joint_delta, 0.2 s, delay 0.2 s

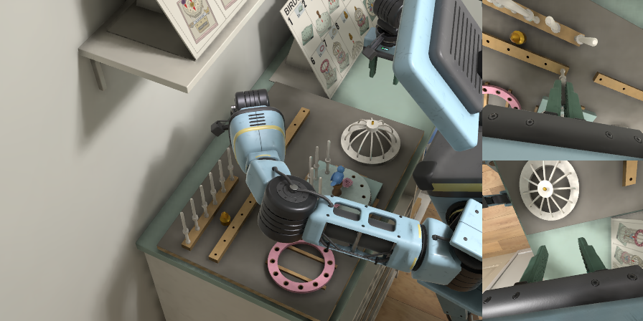R joints 133 58 -88 124 103 -97 -24, 416 -252 978, 0 0 -100, 100 1 0, 52. L joints 133 20 -106 78 104 -82 64, 587 111 919, 0 1 -100, 16 -99 -1, 7. Torso joints 366. Base. Camera 41 997 2196, 35 -53 -77, -87 -49 -6

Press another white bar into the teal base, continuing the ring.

L511500509498507485499493
